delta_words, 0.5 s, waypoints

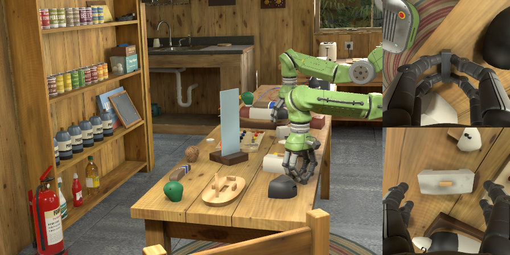R 404 494 2156, 0 100 0, -99 0 -15, 125, tips 18 -71 147, 18 70 147, -18 70 147, -18 -70 147. L 329 554 1578, 0 100 0, -90 0 -44, 9, tips 18 12 145, 18 -13 146, -18 -13 146, -18 12 146. Base. Camera 1375, -1 23 97, 100 4 0

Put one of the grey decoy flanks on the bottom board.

R up 6 open 1t500500500i500500500m500500500r500500500 L up 14 close 9t500463474i500549458m500550457r500450457
